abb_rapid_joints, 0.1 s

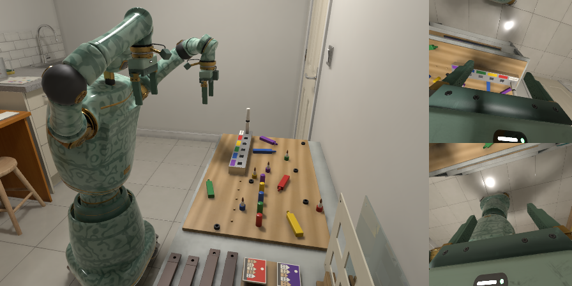R joints 157 39 -87 106 -96 141 -158, 378 -164 341, 0 0 -100, 0 -100 0, 110. L joints 149 35 -105 98 164 -118 99, 503 165 247, 0 0 -100, 0 100 0, 110. Torso joints 160. Base. Camera 762 -974 590, -18 88 -43, 98 20 -1
T_ROB_R: MoveAbsJ [157.4,39.4,-87.3,106.2,-95.8,140.6,-157.9], vmax, fine, tool0;
T_ROB_R: g_MoveTo 110.0;
T_ROB_L: MoveAbsJ [149.5,35.2,-105.1,97.6,163.9,-117.7,99.4], vmax, fine, tool0;
T_ROB_L: g_MoveTo 110.0;
Set_torso [160.1];
Set_base [0.0,0.0,0.0];

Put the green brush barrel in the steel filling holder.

T_ROB_R: MoveAbsJ [157.4,39.6,-87.3,106.3,-95.8,140.6,-158.0], vmax, fine, tool0;
T_ROB_L: MoveAbsJ [149.1,33.5,-103.9,96.7,163.3,-117.6,98.0], vmax, fine, tool0;
T_ROB_L: g_MoveTo 70.0;
Set_base [0.0,-0.1,0.0];
